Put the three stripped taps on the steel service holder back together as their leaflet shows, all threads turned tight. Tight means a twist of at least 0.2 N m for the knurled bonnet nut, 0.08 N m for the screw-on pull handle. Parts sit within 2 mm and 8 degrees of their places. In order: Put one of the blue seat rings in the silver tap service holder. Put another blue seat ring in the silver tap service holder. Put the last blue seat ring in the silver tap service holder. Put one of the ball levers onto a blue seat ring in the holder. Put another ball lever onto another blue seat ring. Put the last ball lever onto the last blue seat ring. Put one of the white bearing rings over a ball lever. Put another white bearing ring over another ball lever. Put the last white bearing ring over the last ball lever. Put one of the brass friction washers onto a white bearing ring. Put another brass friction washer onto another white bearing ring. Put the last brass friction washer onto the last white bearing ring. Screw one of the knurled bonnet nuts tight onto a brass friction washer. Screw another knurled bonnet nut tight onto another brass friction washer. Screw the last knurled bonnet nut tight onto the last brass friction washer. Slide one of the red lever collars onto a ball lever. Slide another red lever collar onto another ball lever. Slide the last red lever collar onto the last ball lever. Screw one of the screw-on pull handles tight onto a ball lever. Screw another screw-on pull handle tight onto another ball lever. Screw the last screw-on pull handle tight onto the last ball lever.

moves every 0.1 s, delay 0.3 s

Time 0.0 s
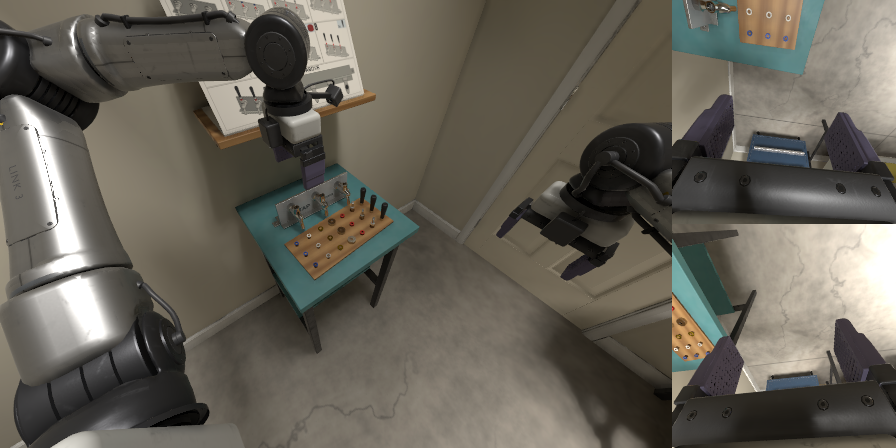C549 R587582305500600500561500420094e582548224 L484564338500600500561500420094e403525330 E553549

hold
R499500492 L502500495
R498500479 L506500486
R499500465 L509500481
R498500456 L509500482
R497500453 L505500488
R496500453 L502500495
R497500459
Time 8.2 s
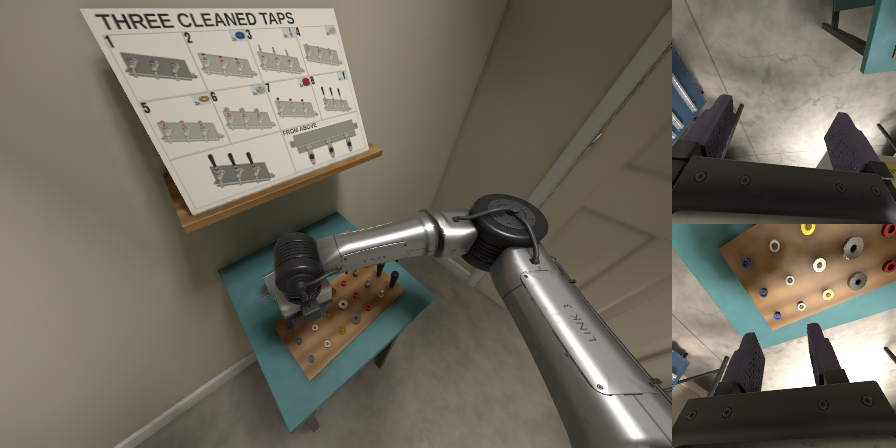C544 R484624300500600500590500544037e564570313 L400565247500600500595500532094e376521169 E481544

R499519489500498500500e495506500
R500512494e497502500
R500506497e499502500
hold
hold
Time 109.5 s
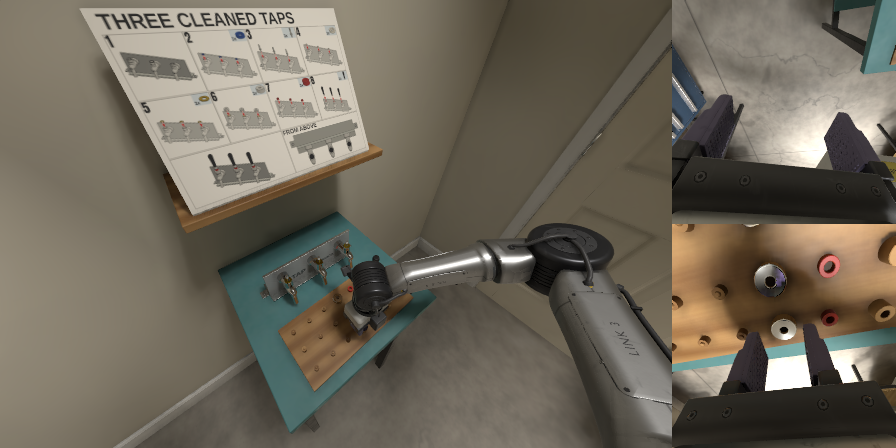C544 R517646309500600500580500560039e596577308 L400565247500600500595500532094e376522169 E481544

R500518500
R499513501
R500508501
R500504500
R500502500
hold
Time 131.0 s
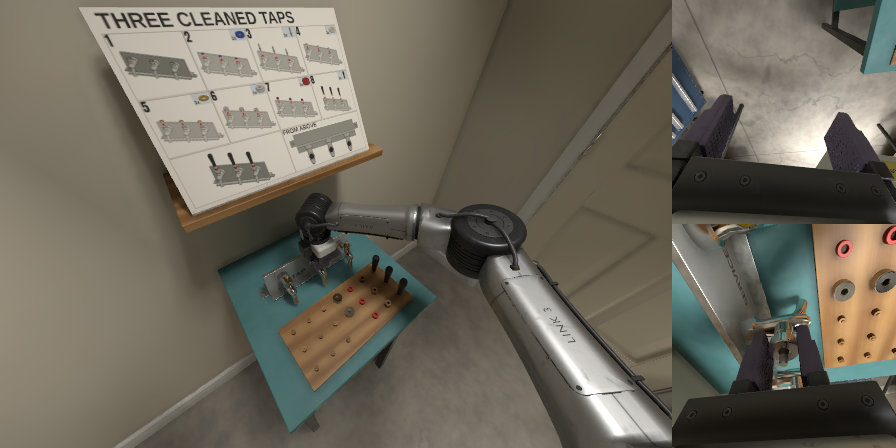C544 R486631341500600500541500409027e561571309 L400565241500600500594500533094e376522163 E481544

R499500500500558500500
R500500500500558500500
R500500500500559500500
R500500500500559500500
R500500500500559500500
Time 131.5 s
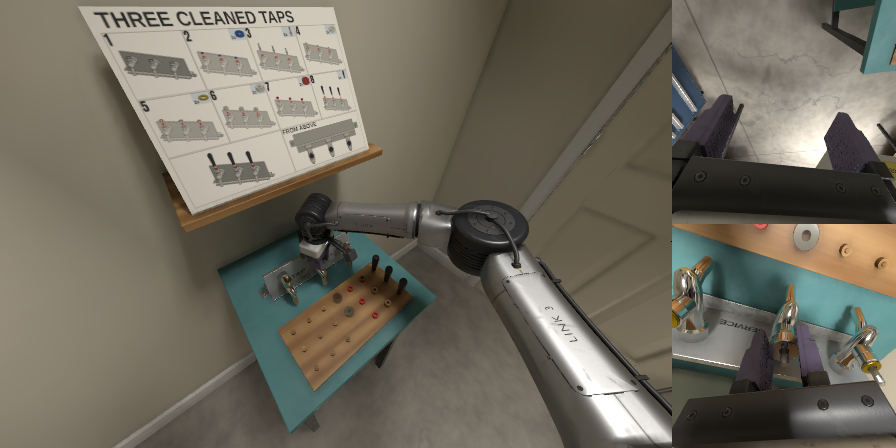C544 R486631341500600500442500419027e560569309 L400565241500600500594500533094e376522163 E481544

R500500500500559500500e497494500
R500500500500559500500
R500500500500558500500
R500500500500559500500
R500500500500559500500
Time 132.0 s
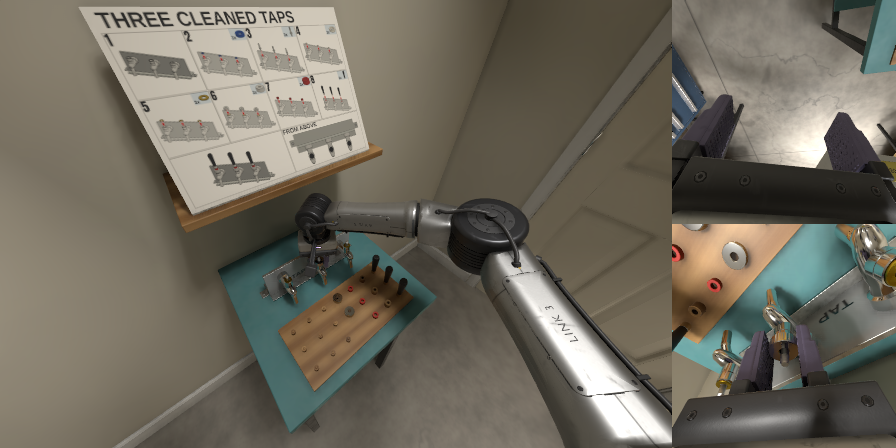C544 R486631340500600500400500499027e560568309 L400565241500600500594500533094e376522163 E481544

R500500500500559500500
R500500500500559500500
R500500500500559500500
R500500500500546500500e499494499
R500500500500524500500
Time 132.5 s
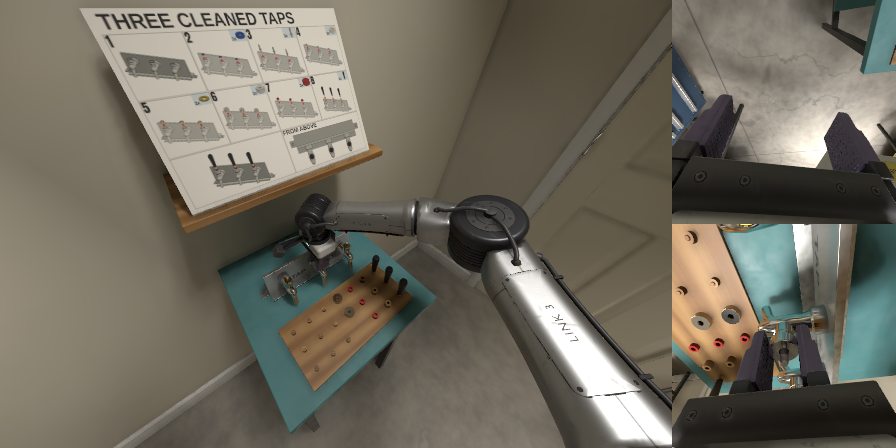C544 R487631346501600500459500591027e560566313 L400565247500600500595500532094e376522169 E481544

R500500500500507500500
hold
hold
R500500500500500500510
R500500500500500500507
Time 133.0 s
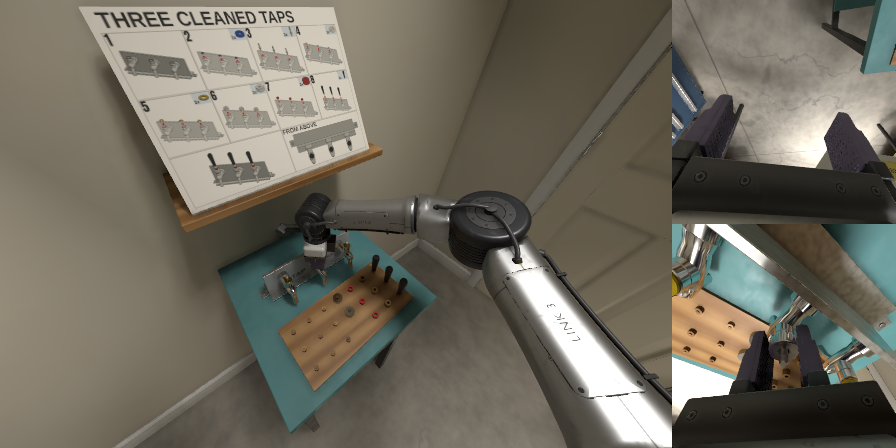C544 R486631341500600499509500600027e558565308 L400565241500600500594500533094e376522163 E481544

hold
hold
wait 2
R500500500500488500500
R500500500500465500500
R500500500500448500500
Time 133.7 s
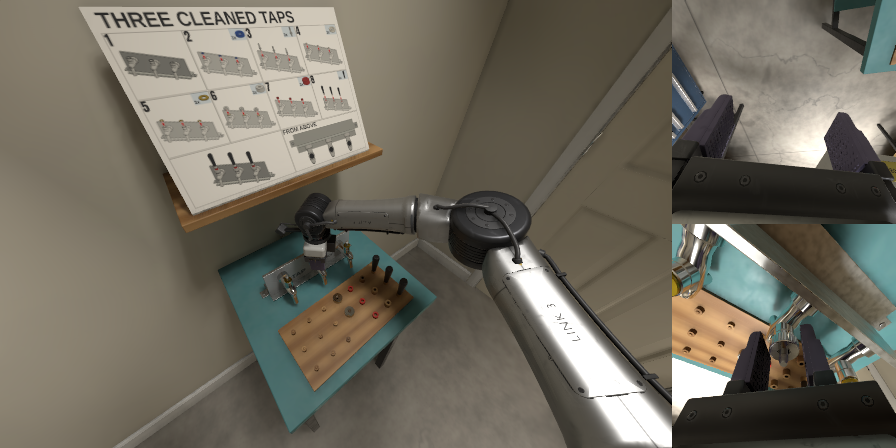C544 R486631341500600500509500600034e559565308 L400565241500600500594500533094e376522163 E481544

R500500500500442500500
R500500500500441500500
R500500500500441500500
R500500500500442500500
R500500500500442500500
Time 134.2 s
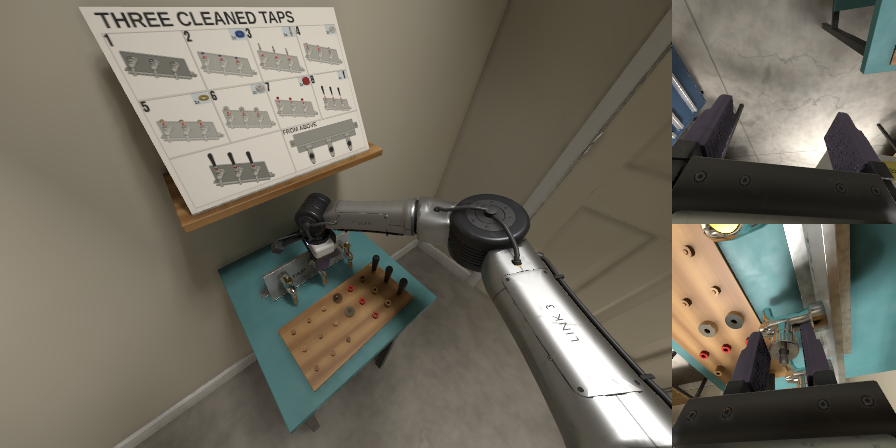C544 R486631341501600500433500574034e559567308 L400565241500600500594500533094e376522163 E481544

R500500500500441500500e501501500
R500500500500441501500
R500500500500441501500
R500500500500441500500
R500500500501441500500
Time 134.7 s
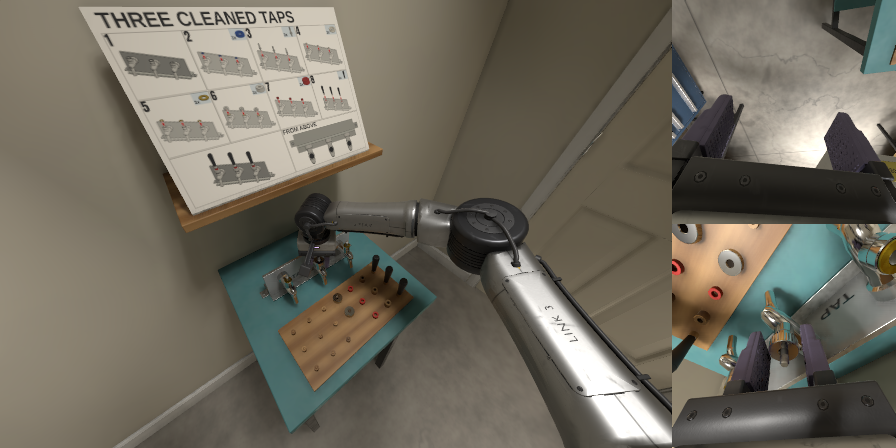C544 R486631341500600500402500479034e560569309 L400565241500600500594500533094e376522163 E481544

R500500500500442500500
R500500500500441500500
R500500500500441500500e500501500
R500500500500441500500
R500500500500441500500
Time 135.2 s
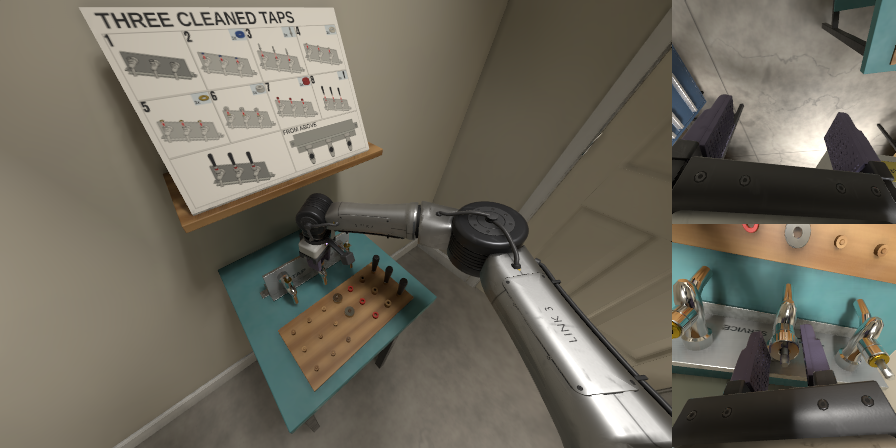C544 R486631341500600500469500405034e561571309 L400565241500600500594500533094e376522163 E481544

R500500500500441500500
R500500500500441500500
R500500500500441500500
R500500500500442500500
R500500500500441500500e499499500
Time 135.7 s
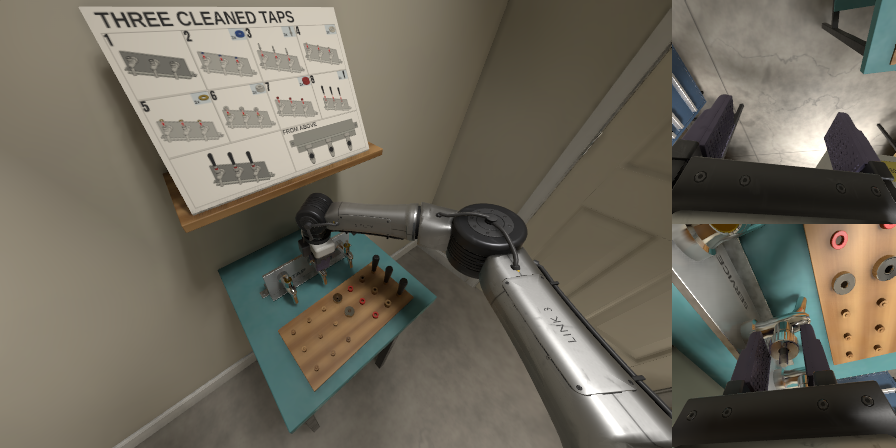C544 R486631341499600500567500426034e561572309 L400565241500600500594500533094e376522163 E481544

R500500500500442500500
R500500500500441500500
R500501500500441500500
R500500500500441500500
R500500500500442500500
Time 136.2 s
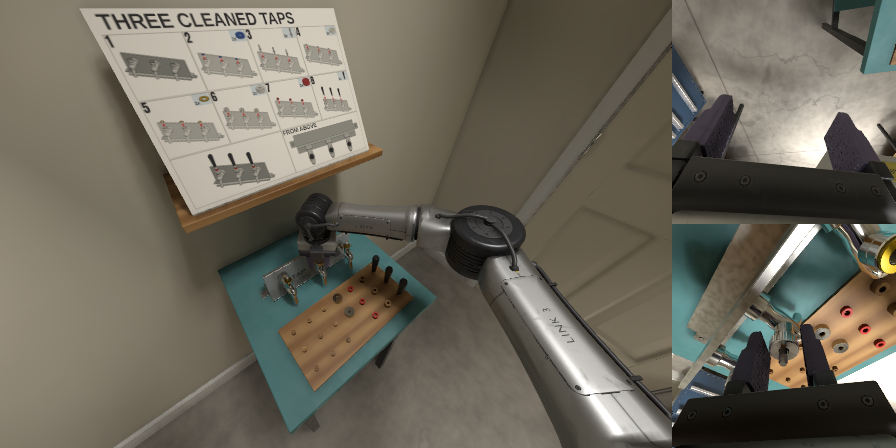C544 R487631346500600499598500519034e561572313 L400565247500600500595500532094e376522169 E481544

R500500500500454500500
R500500500500476500500
hold
hold
hold
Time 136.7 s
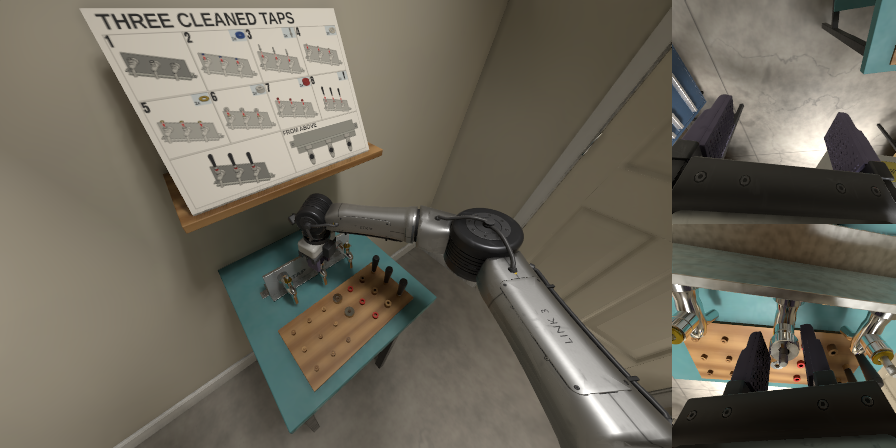C544 R487631346500600499552501586034e561573313 L400565247500600500595500532094e376522169 E481544

R500500500500500500466
hold
hold
hold
hold
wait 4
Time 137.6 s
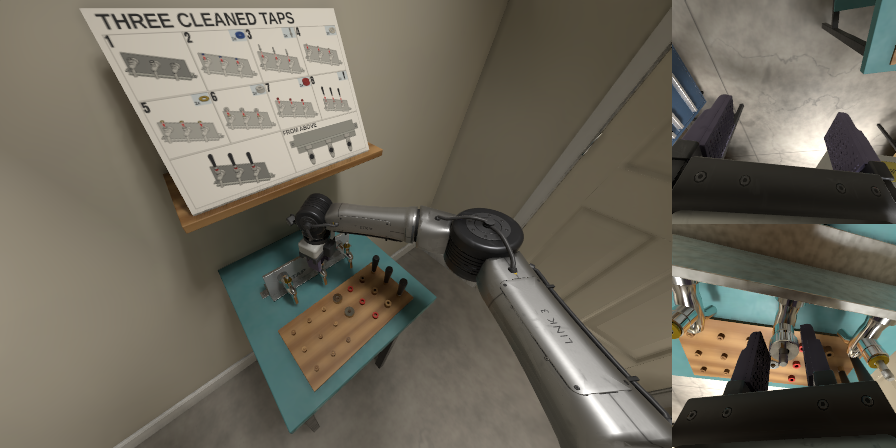C544 R487631346500600499551501586032e561573313 L400565247500600500595500532094e376522169 E481544

hold
R500500500500513500500
R500500500500535500500
R500500500500552500500e499496500 Le500501500
R500500500500558500500
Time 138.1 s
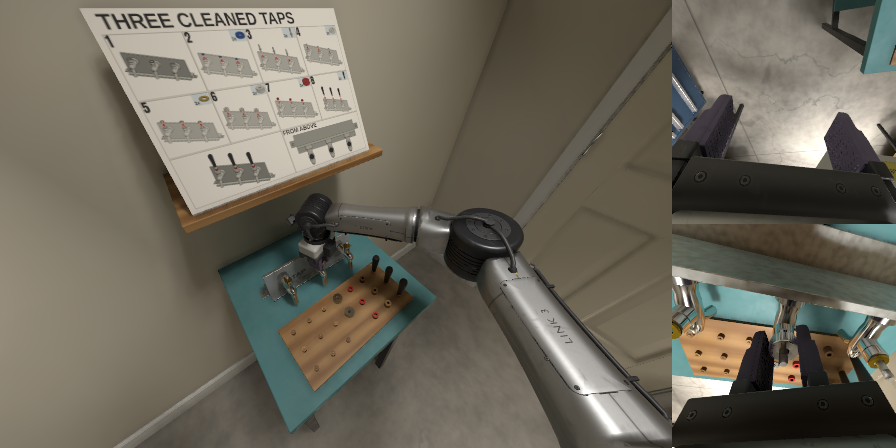C544 R487631346500600499556501583027e561573313 L400565247500600500595500532094e376522169 E481544

R500500500500558500500
R500500500500559500500
R500500500500559500500
R500500500500559499500
R500500500500559499500
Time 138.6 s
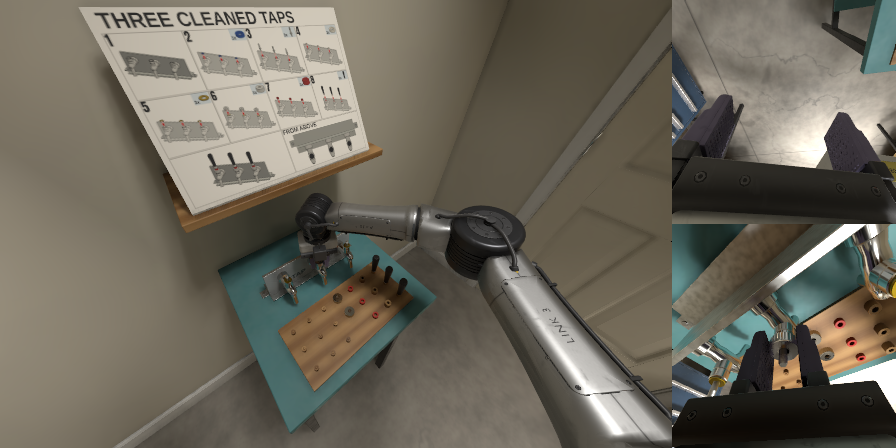C544 R486631340500600499600500500026e561573309 L400565241500600500594500533094e376522163 E481544

R500500500500559500500e499495500
R500500500500559500500
R500500500500558500500
R500500500500559500500
R500500500500559500500
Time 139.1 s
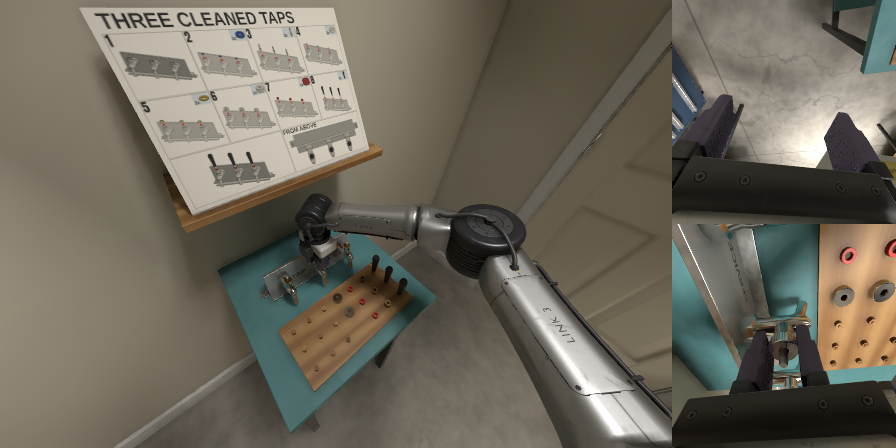C544 R486631341500600500550500414026e560571309 L400565241500600500594500533094e376522163 E481544

R500500500500559500500
R500500500500559500500e498495500
R500500500500559500500
R500500500500559500500
R500500500500559500500
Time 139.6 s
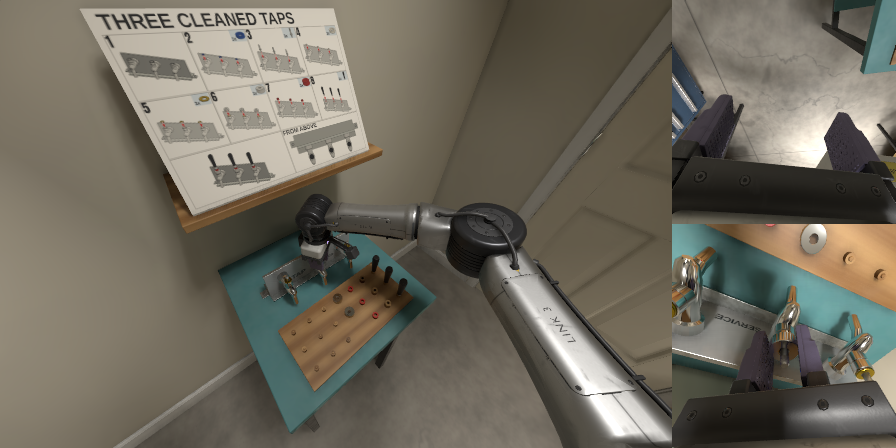C544 R487631346500600500459500409027e561571313 L400565247500600500595500532094e376522169 E481544

R500500500500558500500
R500500500500558500500
R500500500500559500500
R500500500500559500500e497494500
R500500500500559500500
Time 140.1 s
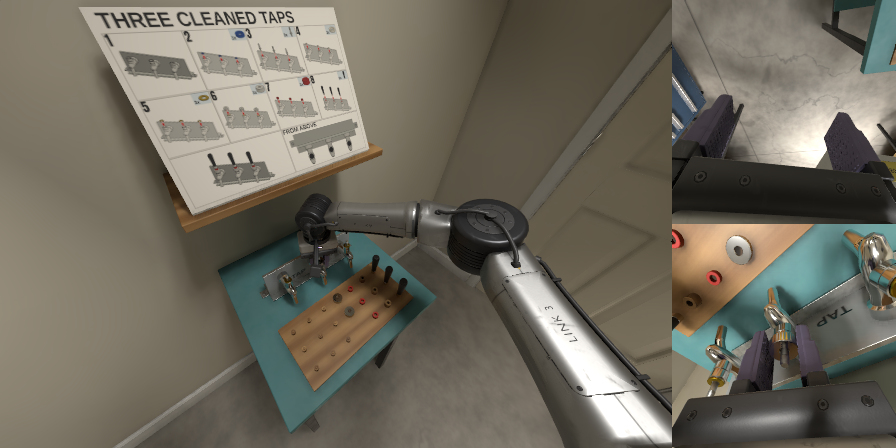C544 R486631341500600500400500498026e560569309 L400565241500600500594500533094e376522163 E481544

R500500500500559500500
R500500500500559500500
R500500500500559500500
R500500500500559500500
R500500500500546500500
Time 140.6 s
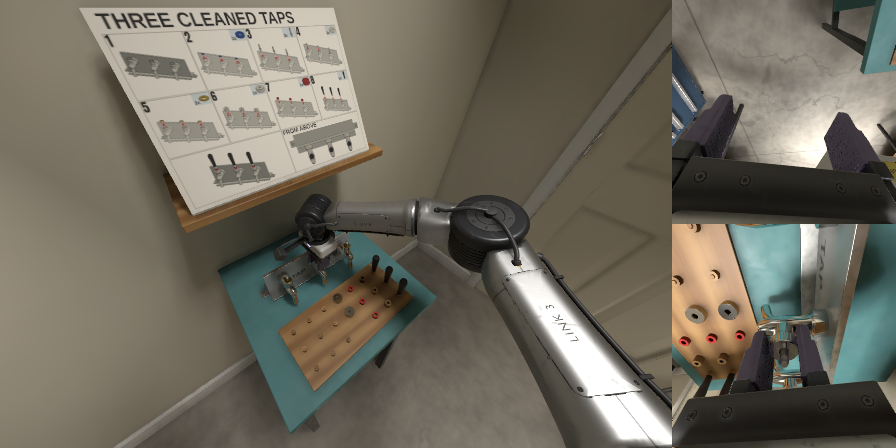C544 R486631341500600500449500586026e559567308 L400565241500600500594500533094e376522163 E481544

R500500500500524500500
hold
hold
hold
R500500500500500500510
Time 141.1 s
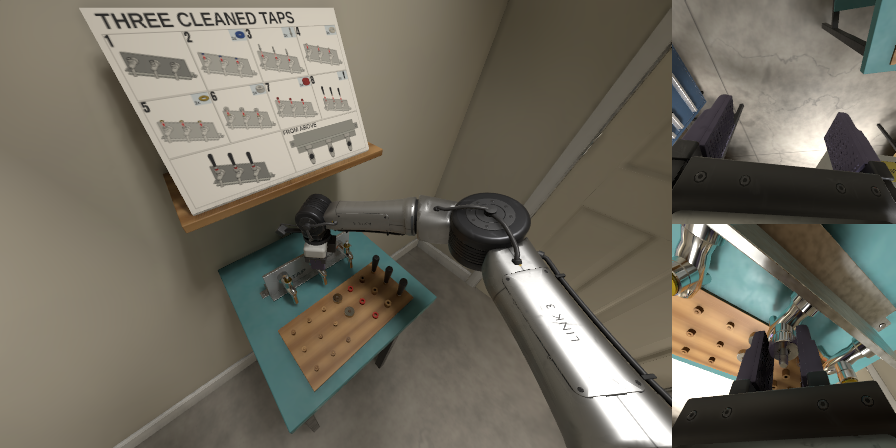C544 R486631341500600500509500600027e559566308 L400565241500600500594500533094e376522163 E481544

R500500500500500500508
hold
hold
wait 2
R500500500500487500500
R500500500500465500500
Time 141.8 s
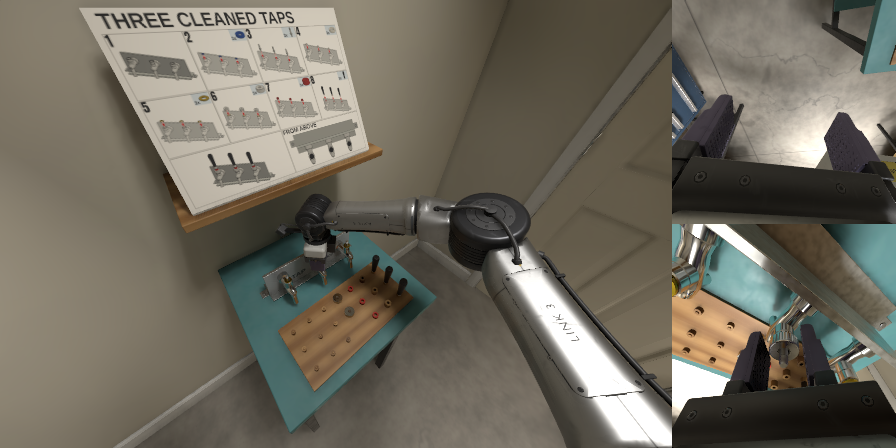C544 R486631341500600500509500600035e559566308 L400565241500600500594500533094e376522163 E481544

R500500500500449500500e500500500
R500500500500443500500
R500500500500441500500
R500500500500441500500
R500501500500441500500
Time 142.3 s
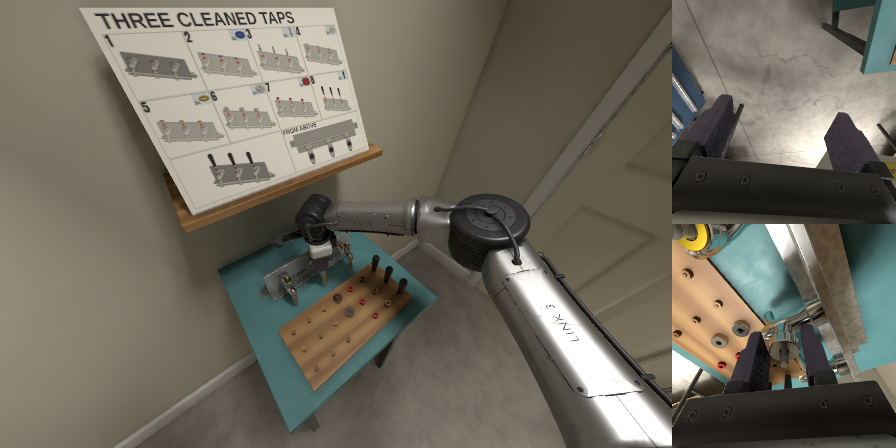C544 R486631341500600500450500587035e559566308 L400565241500600500594500533094e376522163 E481544

R500500500500441500500
R500500500500441500500
R500500500500442500500
R500500500500442500500
R500500500500441500500
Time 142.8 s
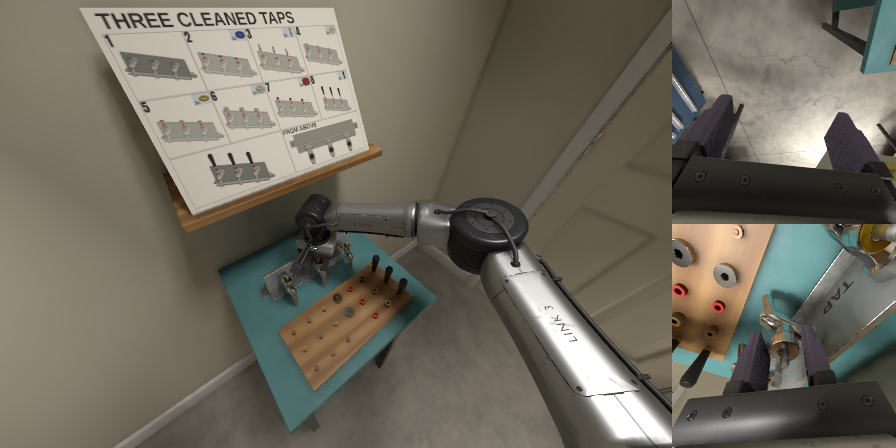C544 R486631341500600500400500500035e560569309 L400565241500600500594500533094e376522163 E481544

R500500500500441500500
R500500500500441500500
R500500500500441500500e500500500
R500500500500441500500
R499500500500441500500
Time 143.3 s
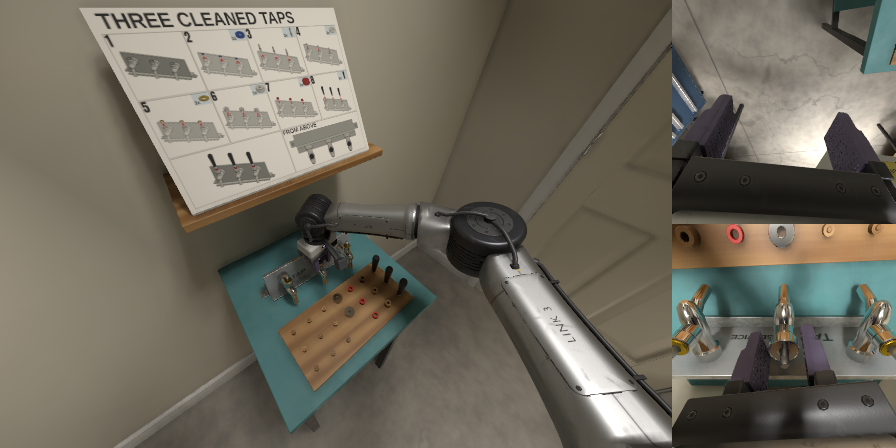C544 R486631341500600500450500413035e560571309 L400565241500600500594500533094e376522163 E481544

R500500500499441500500
R500500500499442500500
R500500500500442500500
R500500500500441500500
R500501500500441500500
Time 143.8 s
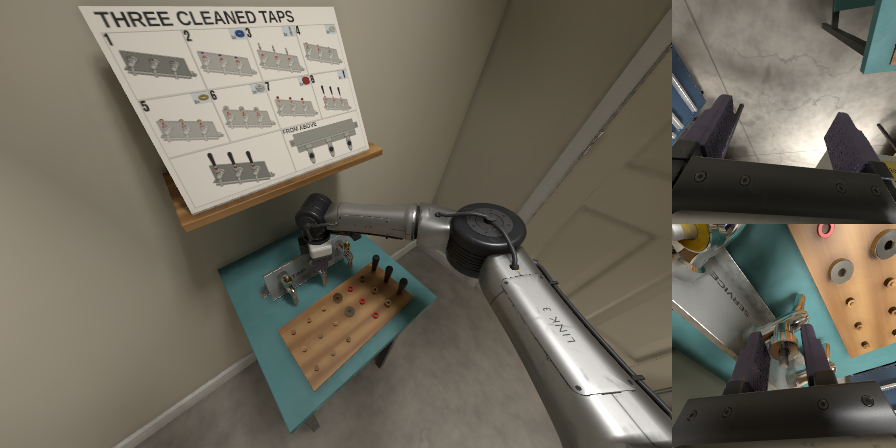C544 R486631341500600499550499413035e560572309 L400565241500600500594500533094e376522163 E481544

R500500500500441500500e500500500
R500500500500441500500
R500499500500441500500
R500501500500442500500
R500500500500442500500
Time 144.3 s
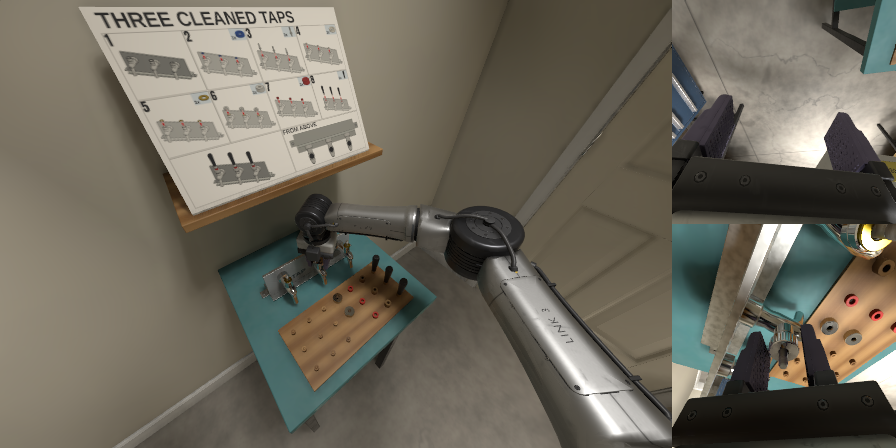C544 R486631341500600500600500500035e561573309 L400565241500600500594500533094e376522163 E481544

R500500500500441500500
R500500500500454500500
R500500500500476500500
R500500500500493500500
hold
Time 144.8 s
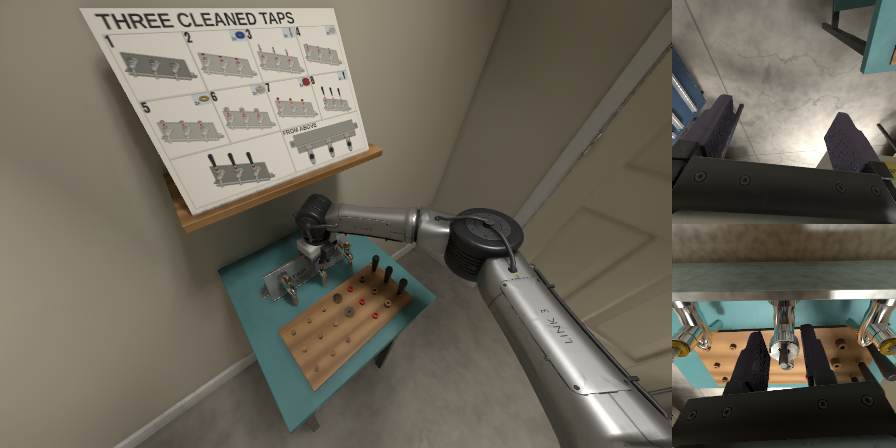C544 R487631346500600500557500582035e562574313 L400565247500600500595500532094e376522169 E481544

hold
R500500500500500500466
hold
hold
hold
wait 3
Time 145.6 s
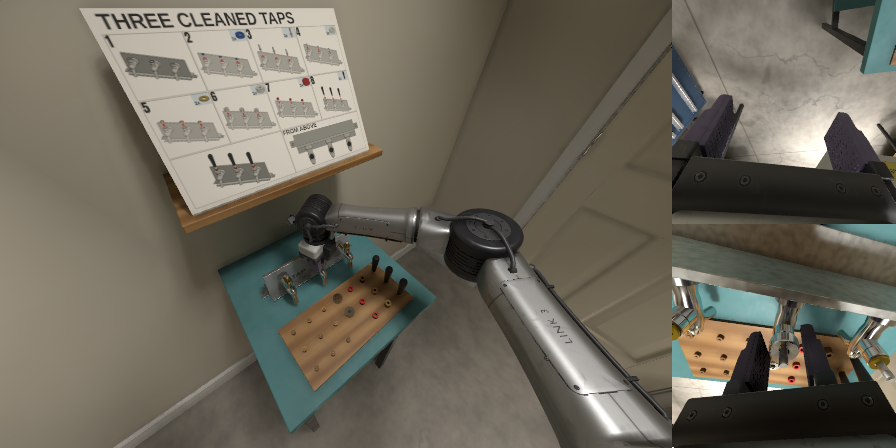C544 R487631346500600500551500586028e562574313 L400565247500600500595500532094e376522169 E481544

hold
R500500500500512500500
R500500500500532500500e500497500
R500500500500548500500
R500500500500554500500
R500500500500555500500
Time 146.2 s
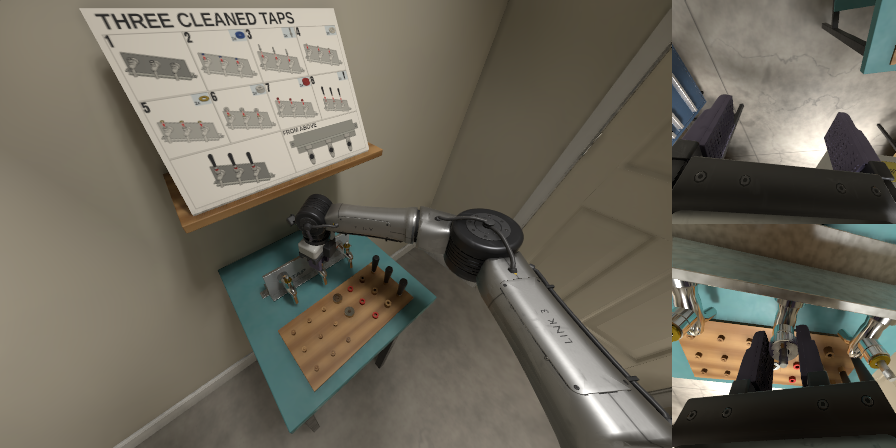C544 R487631346500600500561500580027e562573313 L400565247500600500595500532094e376522169 E481544

R500500500500555500500
R500500500500554500500e500496500 Le501500500
R500500500500554501500
R500500500500554501500
R500500500500555500500
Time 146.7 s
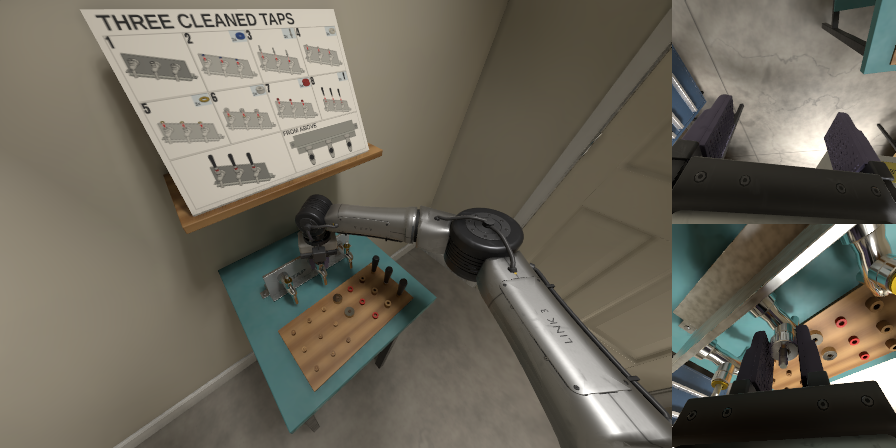C544 R487631346500600500600500497027e561573313 L400565247500600500595500532094e376522169 E481544

R500500500500555500500
R500500500500555500500
R500500500500555500500e499496500
R500500500500555500500
R500500500500555500500
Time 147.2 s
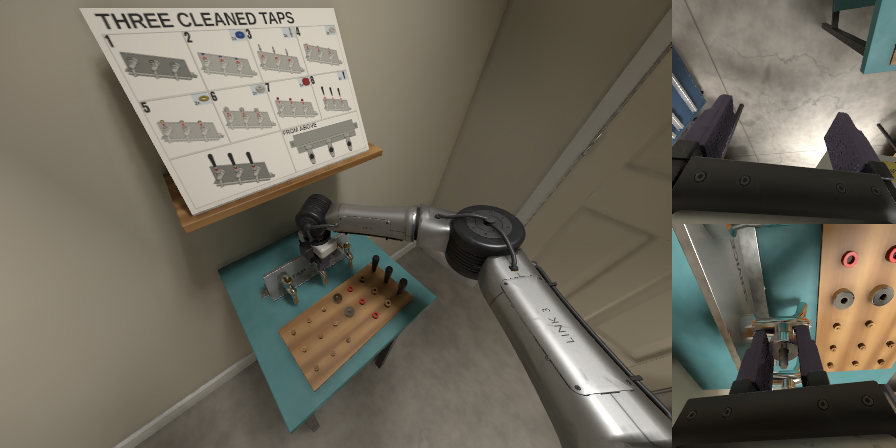C544 R487631346500600500554500416027e561572313 L400565247500600500595500532094e376522169 E481544

R500500500500556501500
R500500500500556501500
R500500500500555500500e498496500
R499500500500555499500
R500499500500556500500
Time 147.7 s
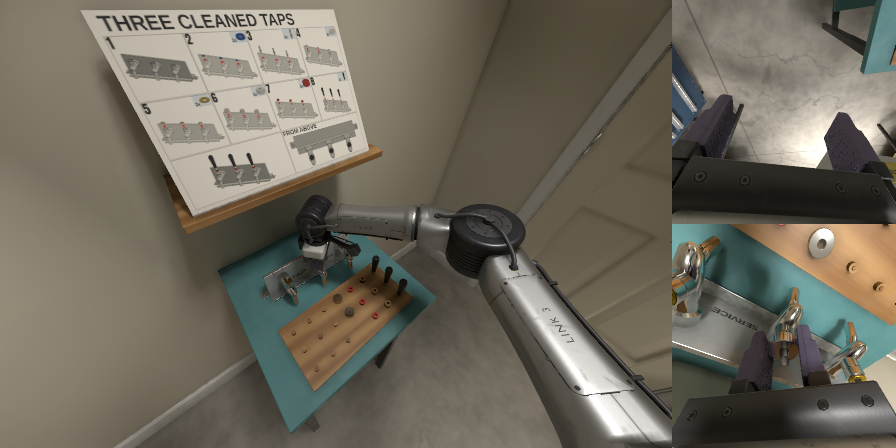C544 R487632346499600500461500408027e562571313 L400565247500600500595500532094e376522169 E481544

R500499500500543500500
R500499500500523500500
hold
R500500500
hold
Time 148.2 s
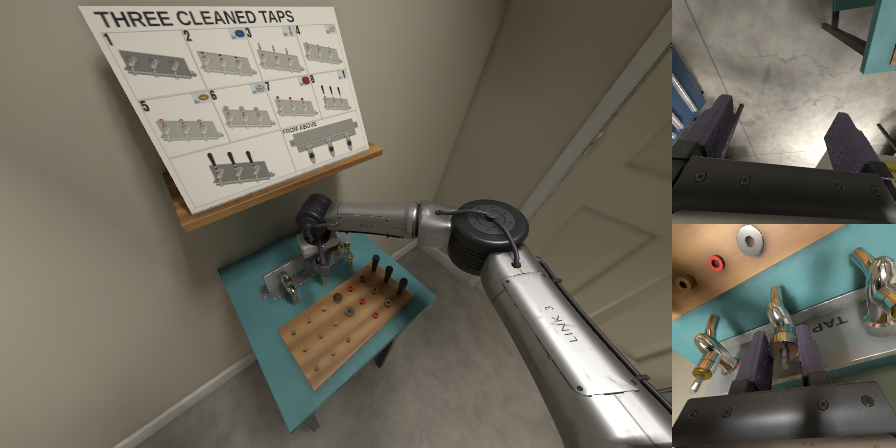C544 R486631340500600500405500468028e560569309 L400565241500600500594500533094e377522163 E481544

R500500500500500500512
hold
hold
hold
hold
hold
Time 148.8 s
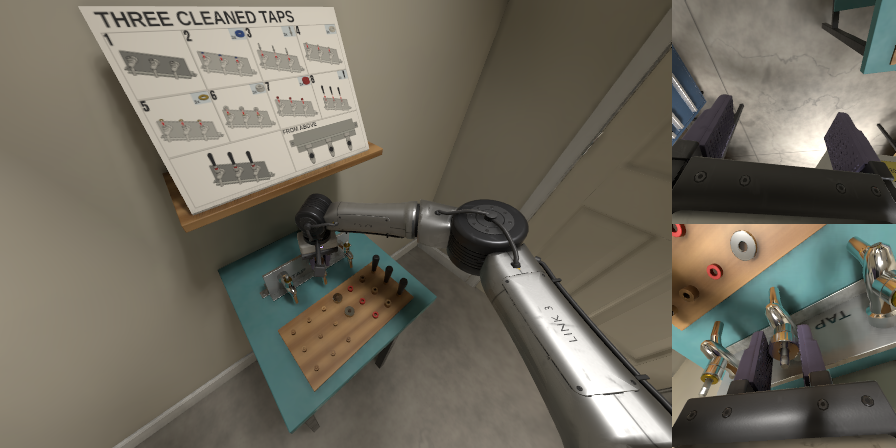C544 R486631341500600500405500470038e560569309 L400565241500600500594500533094e376522163 E481544

R500499500500490500500
R500498500500470500500
R500498500500455500500
R500498500500450500500
R500498500500450500500
R500498500500449500500e500498500
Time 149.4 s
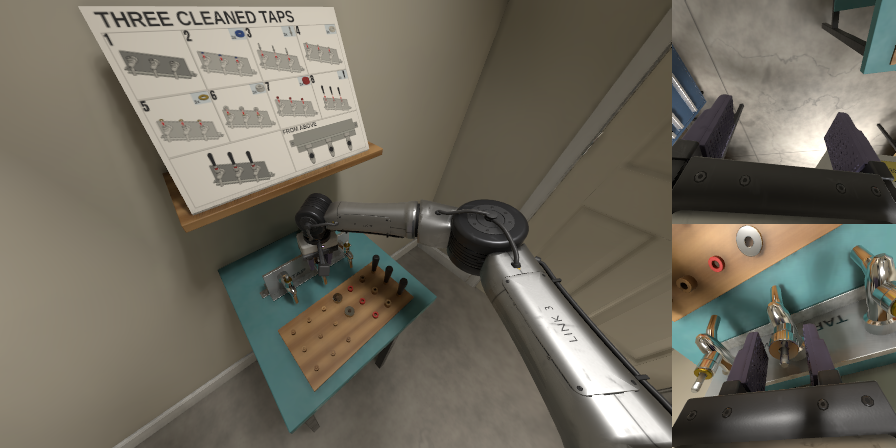C544 R486631341500600500416500446039e560570309 L400565241500600500594500533094e376522163 E481544

R500498500500449500500
R499497500500449500500
R500498500500449500500
R500498500500449500500
R500498500500450500500
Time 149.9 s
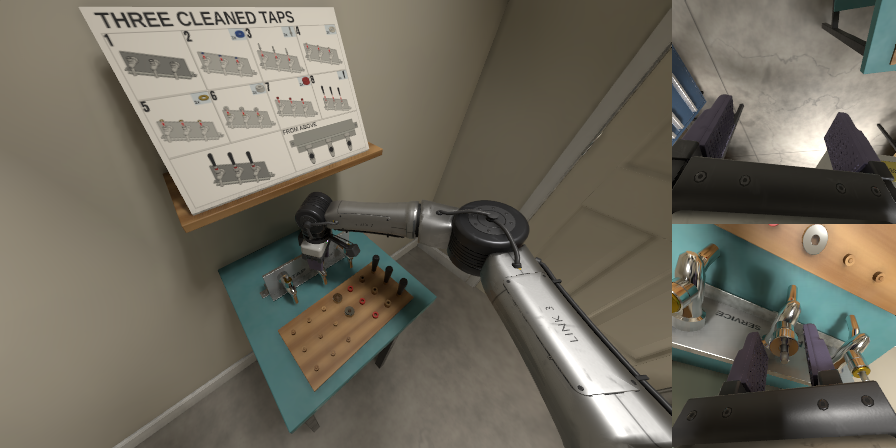C544 R486630341500600500490500400039e561570309 L400565241500600500594500533094e376522163 E481544

R500498500500449500500
R500498500500449500500
R500498500500449500500
R500496500500459500500
R501492499500475500500
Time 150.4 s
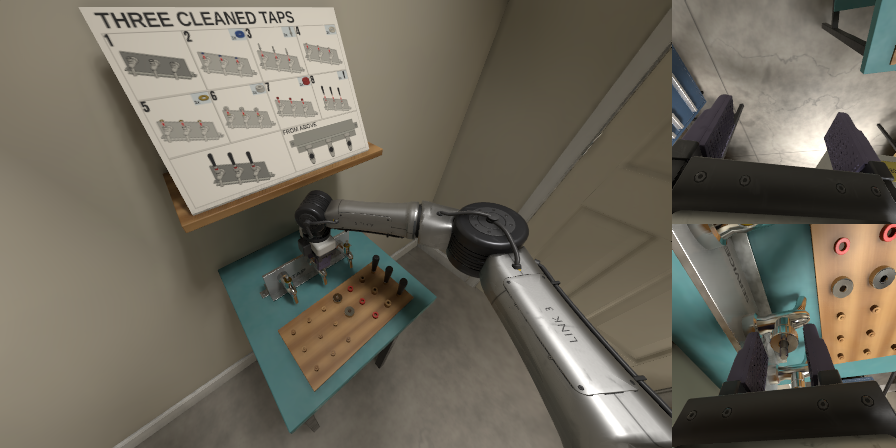C544 R486629341500600500566500424039e561571309 L400565241500600500594500533094e376522163 E481544

R503487497500487500500
R506483493500489500500
R510484487500487500500e516487499
R515489480500484500500
R519497475500483500500
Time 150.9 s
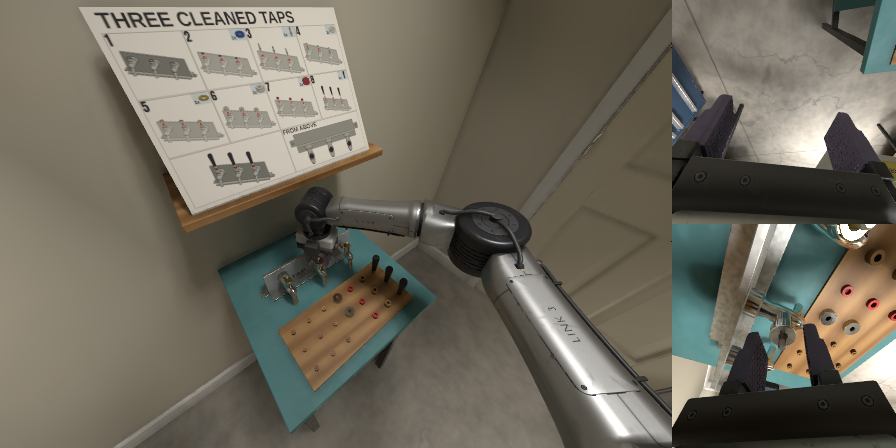C544 R487625340500600500597500477039e563569309 L400565241500600500594500533094e376522163 E481544

R520504474500482500500
R519512475499481499500
R518519478499481499500
R516524481500481500500
R514527483500481500500
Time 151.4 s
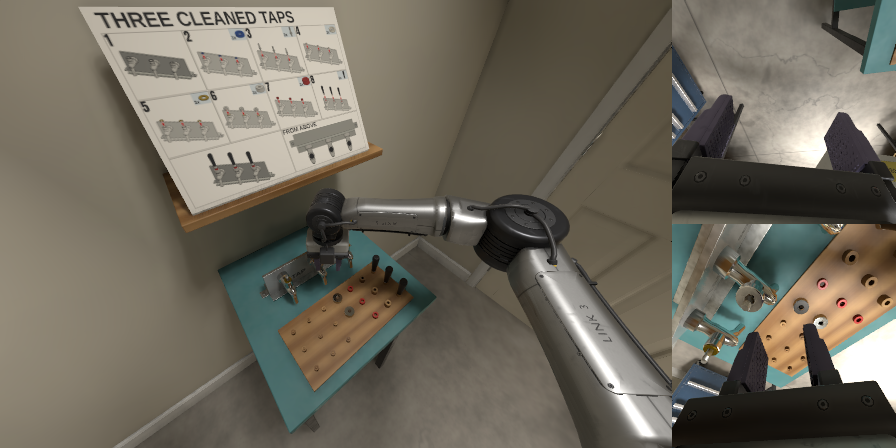C544 R495622329499600500600501507039e575567308 L400565241500600500594500533094e376522163 E481544

R513529485500481500500
R512530486500481500500
R512528487499483500500
R511524488499485500500
R508518491500488500500
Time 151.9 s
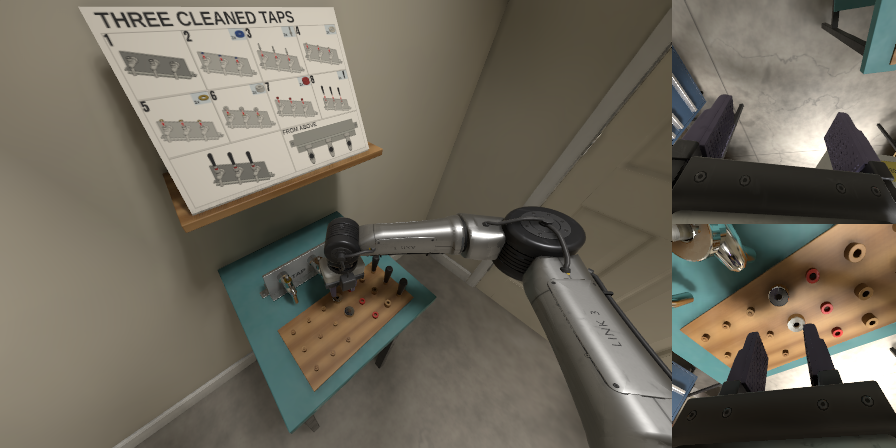C544 R503635320500600500592500540039e583574307 L400565241500600500594500533094e376522163 E481544

R505513494500492500500
R503508497500495500500e500499500
R502504498500497500500e500498500
R501501499
hold
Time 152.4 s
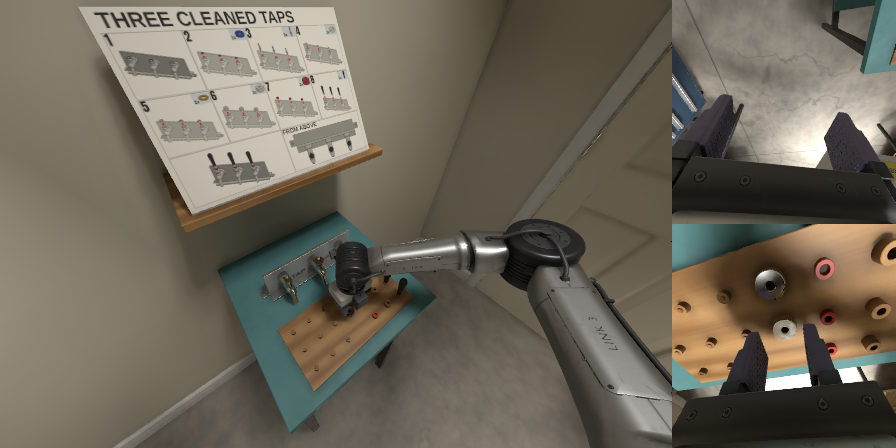C544 R507645315500600500581500558039e586578306 L400565241500600500594500533094e376522163 E481544

R500501500
hold
hold
R500508500
R500516499
R500517499
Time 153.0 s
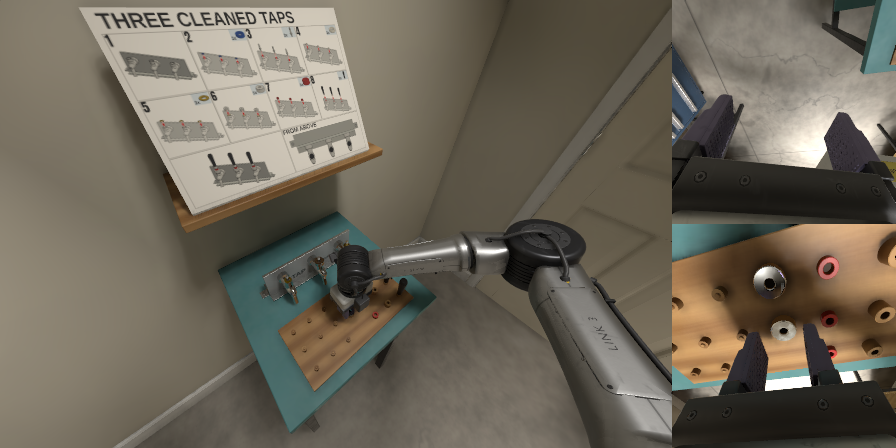C544 R508646315500600500580500560039e586578306 L400565241500600500594500533094e376522163 E481544

R500512500
R500508500
R500505500
R500502500
hold
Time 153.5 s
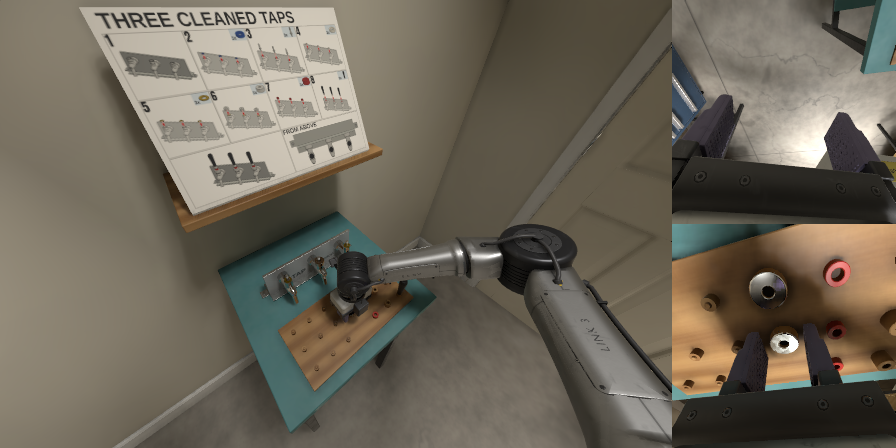C544 R508652314500600499580500560039e585582306 L400565241500600500594500533094e376522163 E481544

hold
R500500500500500500461
hold
hold
hold
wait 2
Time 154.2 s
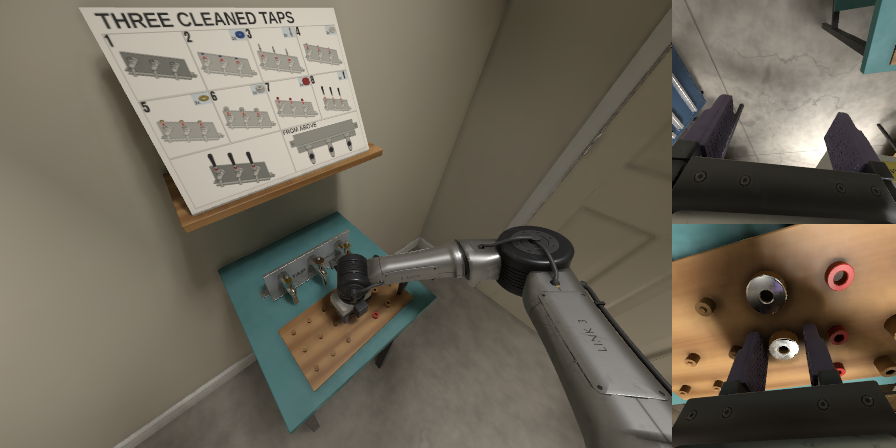C544 R508653314500600500580500560035e585582306 L400565241500600500594500533094e376522163 E481544

R500498500
R500490500
R500481502
R500475511501501500500
R499473521501502500500
